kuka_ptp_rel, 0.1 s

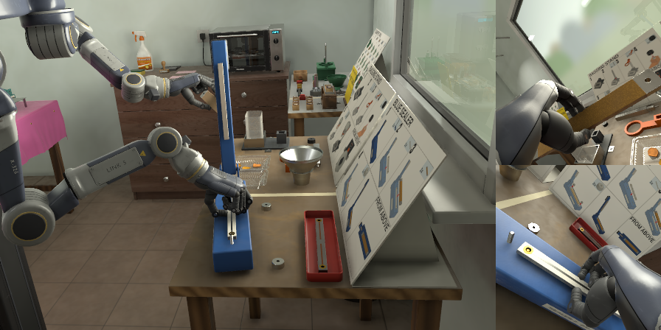R joints -35 9 13 95 -18 -67 23, 496 -69 52, 7 0 -100, 100 0 7, 6, tips 18 32 106, 18 61 108, 6 44 65, -10 41 58, -22 41 53. L joints 94 85 -134 121 -46 -54 125, 459 378 220, 68 17 -71, -69 -18 -70, 27, tips 15 -26 124, 23 -67 125, 6 -68 125, -10 -43 56, -22 -42 51. Torso joints 636. Base. Camera 511 -1008 554, 3 93 -37, 100 -6 -7

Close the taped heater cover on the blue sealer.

R: GRIP(8.4)
R: SET_thumb({thumb_x -0.1, thumb_y -2.5, thumb_z 0.5})
R: SET_index({index_x 0.0, index_y 2.2, index_z 0.1})
L: GRIP(12.3)
